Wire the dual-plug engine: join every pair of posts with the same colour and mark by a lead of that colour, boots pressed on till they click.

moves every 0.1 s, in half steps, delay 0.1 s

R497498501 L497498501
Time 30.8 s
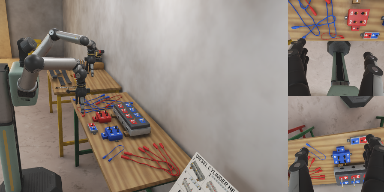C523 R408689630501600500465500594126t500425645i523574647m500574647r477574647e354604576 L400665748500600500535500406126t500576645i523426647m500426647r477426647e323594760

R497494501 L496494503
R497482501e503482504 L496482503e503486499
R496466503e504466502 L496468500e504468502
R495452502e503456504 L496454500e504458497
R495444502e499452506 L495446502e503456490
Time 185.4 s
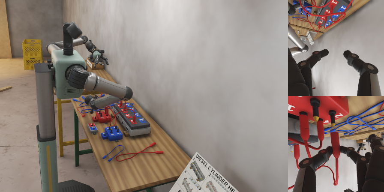C523 R426726721520550584403500523010t500486643i523578645m500513646r477579645e481661632 L425653780568554451558500581034t500527645i523397629m500475647r477397629e313625771

Re486570441
Re479568441
R496496498e472568442
R498496499503500499500e467566444
R498496499e461562445
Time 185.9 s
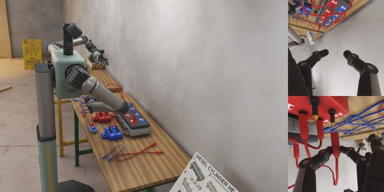C523 R426726721520550584403500523010t500486643i523578645m500513646r477579645e477679616 L425653780568554451558500581034t500527645i523397629m500475647r477397629e313625771

Re456560447
R499500502504500502500e463546460
R499508506504500505500e479524480
R501514507t500537474i500499500m500447450r500499500
R501516503
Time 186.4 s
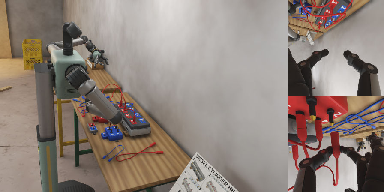C523 R426727723519549585403498523010t500486643i523578645m500513646r477579645e467692604 L425653780568554451558500581034t500527645i523397629m500475647r477397629e313625771

R498516499502500501500
R497514496
R497510496
R497504496
hold
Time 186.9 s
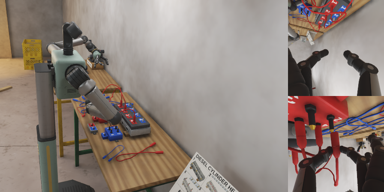C523 R426731723519548585403497523010t500486643i523577645m500513645r477578645e466693604 L425653780568554451558500581034t500527645i523397629m500475647r477397629e313625771

R499502497
hold
hold
R499512497
R499524497
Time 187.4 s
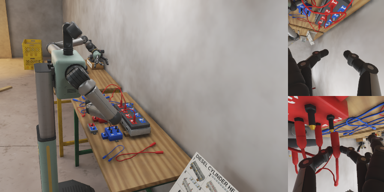C523 R426731723519548586403497523010t500486643i523577645m500513645r477578645e466693604 L425653780568554451558500581034t500527645i523397629m500475647r477397629e313625771

R498532495
R499542493t500537474m500447451
R501552494
R502540496
R499530493
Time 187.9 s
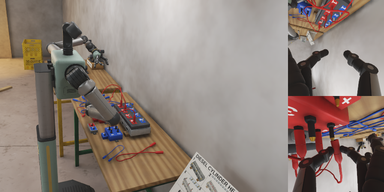C523 R427736723519548586403497523010t500487642i523577645m500514646r477578645e465695604 L425653780568554451558500581034t500527645i523397629m500475647r477397629e313625771

hold
R491504495
R493500496
hold
R494500499
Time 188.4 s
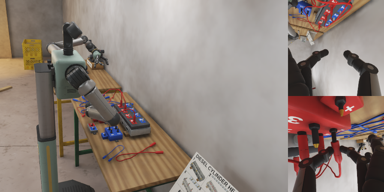C523 R427738723519549585403498523010t500487642i523577645m500514646r477578645e464695603 L425653780568554451558500581034t500527645i523397629m500475647r477397629e313625771

hold
hold
hold
hold
R499498497500500500500
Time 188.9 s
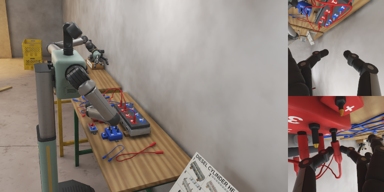C523 R427738723519549585403498523010t500487642i523577645m500514646r477578645e464695603 L425653780568554451558500581034t500527645i523397629m500475647r477397629e313625771

hold
hold
hold
R499498497
hold
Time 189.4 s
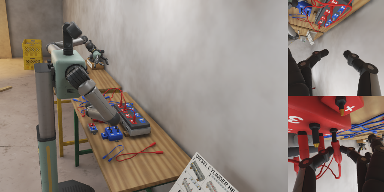C523 R427738723519549585403498523010t500487642i523577645m500514646r477578645e464695603 L425653780568554451558500581034t500527645i523397629m500475647r477397629e313625771

hold
hold
hold
Rt500522489m500463478
Rt500502499m500496499
Rt500499500m500499500
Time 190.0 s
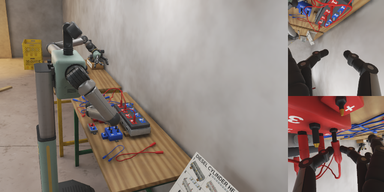C523 R427738723519549585403498523010t500487642i523577645m500514646r477578645e464695603 L425653780568554451558500581034t500527645i523397629m500475647r477397629e313625771

Rm500500499
Rt500500499m500499499
Rt500500499m500500499
Rt500496500m500503500
Rt500491501i500512494m500507499r500512494
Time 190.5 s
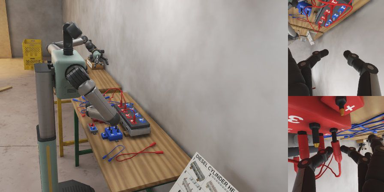C523 R427738723519549585403498523015t500484643i523577645m500517647r477578645e465695603 L425653780568554451558500581034t500527645i523397629m500475647r477397629e313625771

Rt500489502i500514492r500517491
Rt500493502i500514492m500504500r500518489
R497494496t500497501i500513491r500512491
R493486496498498499500t500500501i500510493r500508493
R491480495499498497500i500509494r500507494
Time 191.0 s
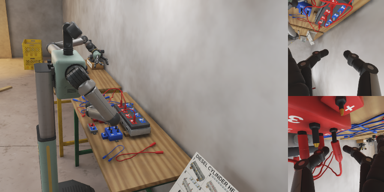C523 R427738723519549585403497523031t500475644i523592637m500524646r477595635e464695603 L425653780568554451558500581034t500527645i523397629m500475647r477397629e313625771

R491478495499498497500i500506495
R494480494499498497500i500504497
hold
hold
hold
